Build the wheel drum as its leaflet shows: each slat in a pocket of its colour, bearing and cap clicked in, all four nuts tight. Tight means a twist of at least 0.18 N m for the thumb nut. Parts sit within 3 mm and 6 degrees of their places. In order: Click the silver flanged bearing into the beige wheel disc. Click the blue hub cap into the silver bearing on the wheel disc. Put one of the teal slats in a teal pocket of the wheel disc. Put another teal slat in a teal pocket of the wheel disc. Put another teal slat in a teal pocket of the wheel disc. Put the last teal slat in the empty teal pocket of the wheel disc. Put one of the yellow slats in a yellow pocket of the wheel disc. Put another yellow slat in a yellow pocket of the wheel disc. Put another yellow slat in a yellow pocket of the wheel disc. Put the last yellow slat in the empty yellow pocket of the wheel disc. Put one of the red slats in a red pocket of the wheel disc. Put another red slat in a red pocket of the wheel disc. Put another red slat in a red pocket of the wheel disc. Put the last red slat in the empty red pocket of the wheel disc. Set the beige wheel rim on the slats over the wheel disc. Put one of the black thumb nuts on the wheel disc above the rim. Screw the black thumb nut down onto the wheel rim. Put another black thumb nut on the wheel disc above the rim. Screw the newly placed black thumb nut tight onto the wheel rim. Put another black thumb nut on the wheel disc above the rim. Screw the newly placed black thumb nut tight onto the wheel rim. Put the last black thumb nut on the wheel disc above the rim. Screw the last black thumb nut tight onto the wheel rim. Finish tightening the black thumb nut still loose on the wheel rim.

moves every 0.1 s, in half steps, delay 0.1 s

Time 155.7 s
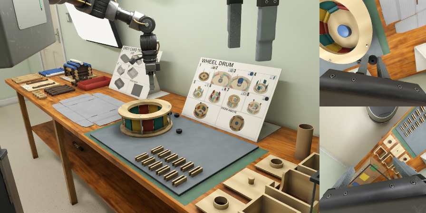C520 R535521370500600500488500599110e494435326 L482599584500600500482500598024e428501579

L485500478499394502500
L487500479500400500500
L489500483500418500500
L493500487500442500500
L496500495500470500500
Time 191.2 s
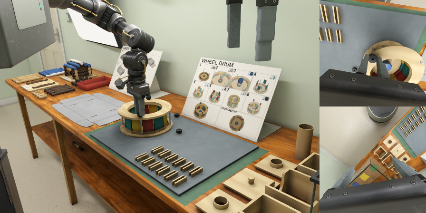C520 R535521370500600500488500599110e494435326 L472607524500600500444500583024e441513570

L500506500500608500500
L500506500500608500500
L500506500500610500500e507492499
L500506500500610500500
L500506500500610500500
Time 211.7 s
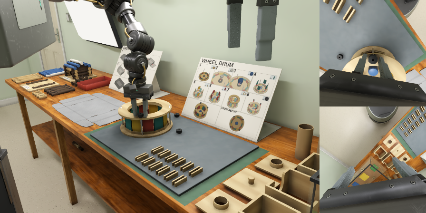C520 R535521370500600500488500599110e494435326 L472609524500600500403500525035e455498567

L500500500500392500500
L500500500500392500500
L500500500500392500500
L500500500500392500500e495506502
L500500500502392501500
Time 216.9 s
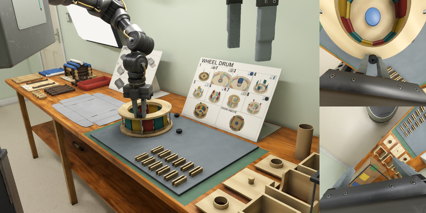C520 R535521370500600500488500599110e494435326 L472609524500600500591500458024e447506570

L503502504500614500500
L503502504500616500500e515488494
L503502502500614500500
L503502502500614500500
L503502502501614498500
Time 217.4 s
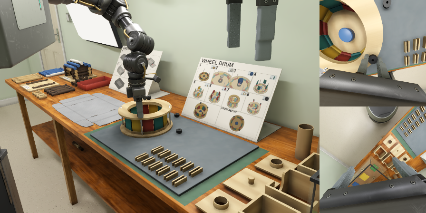C520 R535521370500600500488500599110e494435326 L472610524500600500510500401024e449504569

L503502502501614498500e512490495
L502502501500614500500
L502502501500616500500
L503502499500616500500
L503502499500614500500e515488494
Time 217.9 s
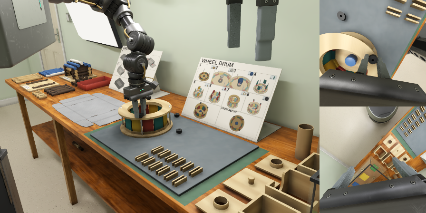C520 R535521370500600500488500599110e494435326 L472610524500600500420500441024e452501568

L503502499500612500500
L503502499500614500500
L501502498500614500510e511488497
L500502500500586500500
L500502500499542502500
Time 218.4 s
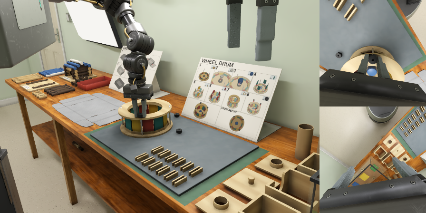C520 R535521370500600500488500599110e494435326 L472610524500600500408500539024e455498567

hold
hold
L500498500500488500500
L500498500500474500500
L500498500500448500500
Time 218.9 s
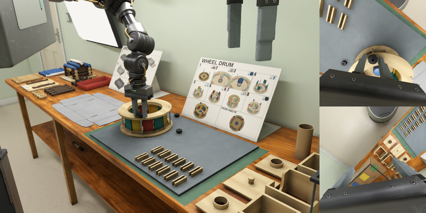C520 R535521370500600500488500599110e494435326 L472610524500600500415500553034e455498567

L500498500501418498500
L500500500501398498500e492510502
L498500499500392500500
L500500500500390500500
L500500500500390500500
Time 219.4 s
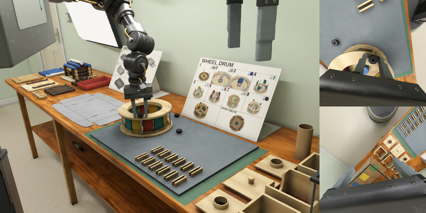C520 R535521370500600500488500599110e494435326 L472609524500600500402500482034e453500568

L500500500500392500500e494504503
L500500500500392500500
L500500500500392500500
L500500500500390500500
L498500499500392500500
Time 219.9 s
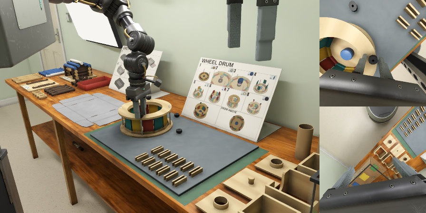C520 R535521370500600500488500599110e494435326 L472610524500600500461500408034e451502569

L500500500500392500500e495506502
L497500501502392501500
L500500500502392501500
L501500498500390500500
L500500500500392500500
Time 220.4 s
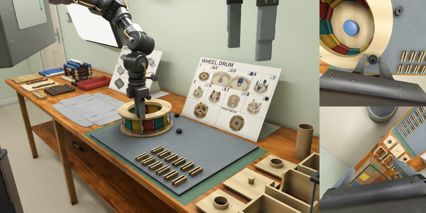C520 R535521370500600500488500599110e494435326 L472610524500600500556500417034e449505569

L500500500500390500500e495506502
L498500499500392500500
L500498500500420500500
L500500500500464500500
L500500500500490500500
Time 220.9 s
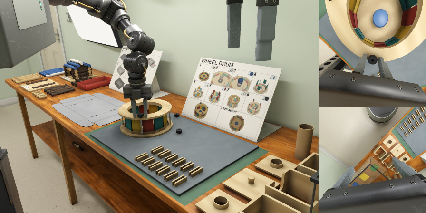C520 R535521370500600500488500599110e494435326 L472610524500600500600500494034e446507570

hold
hold
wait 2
L499500497500500500466
hold
hold
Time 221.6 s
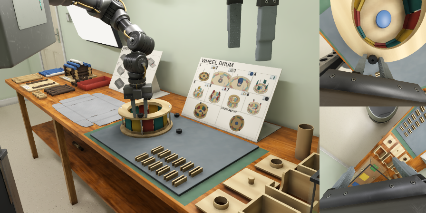C520 R535521370500600500488500599110e494435326 L472610524500600500600500498032e446507570

hold
hold
L500502500500510500500
L500504500500526500500
L500504500500554500500
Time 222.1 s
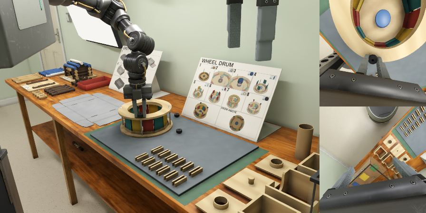C520 R535521370500600500488500599110e494435326 L472610524500600500600500493024e446507570

L500504500500578500500
L500504500500590500500e508492498
L500504500500586500500
L500504500500556500500
hold
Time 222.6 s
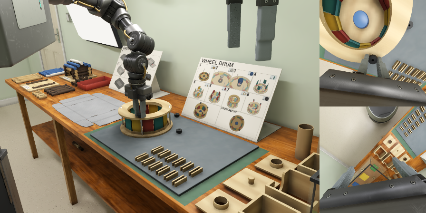C520 R535521370500600500488500599110e494435326 L472610524500600500574500433024e448506569

hold
hold
L500504500500526500500
L500504500500550500500
L500504500500560500500
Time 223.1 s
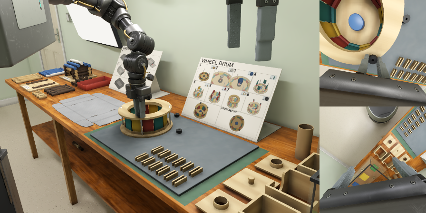C520 R535521370500600500488500599110e494435326 L472610524500600500562500422024e448506569

L500504500500556500500e506492501
L500504500500538500500
hold
hold
hold
